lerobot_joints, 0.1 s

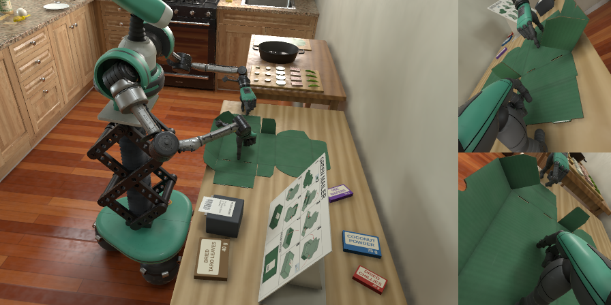R joints 45 31 -51 89 73 -65 -43, 492 -50 13, 2 1 -100, 20 98 1, 73, tips 15 -14 122, 15 103 124, 6 44 74, -10 40 66, -22 39 60. L joints 22 48 -16 84 94 -71 -71, 482 285 15, 7 -17 -98, -34 92 -18, 33, tips 15 -14 109, 15 -80 111, 6 -43 74, -10 -40 66, -21 -39 60. Torso joints 269. Base. Camera 519 -1400 935, -5 82 -57, 99 10 5
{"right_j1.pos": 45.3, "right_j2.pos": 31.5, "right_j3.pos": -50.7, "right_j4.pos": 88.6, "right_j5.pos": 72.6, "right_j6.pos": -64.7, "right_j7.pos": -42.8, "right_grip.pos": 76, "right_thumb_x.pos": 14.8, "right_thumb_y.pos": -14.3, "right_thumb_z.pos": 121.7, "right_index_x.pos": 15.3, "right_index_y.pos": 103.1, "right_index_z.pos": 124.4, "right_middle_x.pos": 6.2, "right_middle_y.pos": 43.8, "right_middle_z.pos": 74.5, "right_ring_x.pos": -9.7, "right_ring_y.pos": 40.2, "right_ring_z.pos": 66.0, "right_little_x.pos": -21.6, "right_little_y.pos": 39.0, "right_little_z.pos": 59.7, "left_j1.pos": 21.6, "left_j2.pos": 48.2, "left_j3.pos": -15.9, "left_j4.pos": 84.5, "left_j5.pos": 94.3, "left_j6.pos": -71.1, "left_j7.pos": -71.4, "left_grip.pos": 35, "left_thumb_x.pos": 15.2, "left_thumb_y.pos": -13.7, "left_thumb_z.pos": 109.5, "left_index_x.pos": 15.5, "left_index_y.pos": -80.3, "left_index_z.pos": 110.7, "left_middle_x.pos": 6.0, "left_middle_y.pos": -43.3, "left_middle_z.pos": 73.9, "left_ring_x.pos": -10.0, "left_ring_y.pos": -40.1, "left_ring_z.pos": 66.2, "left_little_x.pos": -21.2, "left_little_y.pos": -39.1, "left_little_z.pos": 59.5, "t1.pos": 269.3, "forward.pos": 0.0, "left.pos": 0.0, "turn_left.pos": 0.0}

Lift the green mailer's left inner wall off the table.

{"right_j1.pos": 44.8, "right_j2.pos": 31.1, "right_j3.pos": -51.3, "right_j4.pos": 87.1, "right_j5.pos": 72.4, "right_j6.pos": -64.5, "right_j7.pos": -44.0, "right_grip.pos": 60, "right_thumb_x.pos": 14.9, "right_thumb_y.pos": -6.8, "right_thumb_z.pos": 123.7, "right_index_x.pos": 17.7, "right_index_y.pos": 91.7, "right_index_z.pos": 127.4, "right_middle_x.pos": 6.2, "right_middle_y.pos": 44.0, "right_middle_z.pos": 74.2, "right_ring_x.pos": -9.2, "right_ring_y.pos": 40.3, "right_ring_z.pos": 66.1, "right_little_x.pos": -21.3, "right_little_y.pos": 38.5, "right_little_z.pos": 59.4, "left_j1.pos": 21.9, "left_j2.pos": 46.8, "left_j3.pos": -16.9, "left_j4.pos": 82.3, "left_j5.pos": 93.0, "left_j6.pos": -70.2, "left_j7.pos": -72.9, "left_grip.pos": 34, "left_thumb_x.pos": 14.8, "left_thumb_y.pos": -13.7, "left_thumb_z.pos": 109.4, "left_index_x.pos": 15.5, "left_index_y.pos": -80.8, "left_index_z.pos": 110.8, "left_middle_x.pos": 6.0, "left_middle_y.pos": -43.2, "left_middle_z.pos": 73.9, "left_ring_x.pos": -10.0, "left_ring_y.pos": -40.1, "left_ring_z.pos": 66.6, "left_little_x.pos": -20.9, "left_little_y.pos": -39.1, "left_little_z.pos": 59.5, "t1.pos": 268.7, "forward.pos": 0.0, "left.pos": -0.1, "turn_left.pos": 0.0}
